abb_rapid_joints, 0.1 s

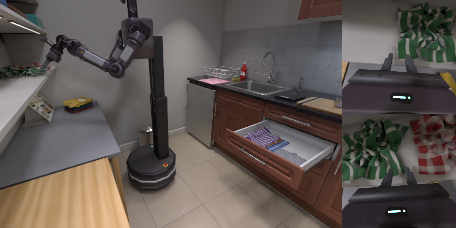R joints 33 0 -11 92 1 -80 9, 702 -145 1237, 70 4 -71, 3 -100 -3, 35. L joints 36 4 -28 93 7 -83 24, 680 74 1237, 71 0 -71, 3 -100 4, 35. Torso joints 939. Base. Camera 450 1373 1356, -41 -82 -39, -89 46 -2
T_ROB_R: MoveAbsJ [33.0,-0.5,-10.5,92.4,0.9,-80.2,9.3], vmax, fine, tool0;
T_ROB_R: g_MoveTo 34.6;
T_ROB_L: MoveAbsJ [35.8,3.8,-27.8,93.3,6.8,-83.1,24.0], vmax, fine, tool0;
T_ROB_L: g_MoveTo 34.6;
Set_torso [939.2];
Set_base [0.0,0.0,0.0];

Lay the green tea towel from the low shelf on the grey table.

T_ROB_R: MoveAbsJ [33.0,-0.5,-10.2,91.9,0.8,-79.7,9.2], vmax, fine, tool0;
T_ROB_L: MoveAbsJ [36.0,3.5,-27.7,92.4,6.7,-82.5,24.0], vmax, fine, tool0;
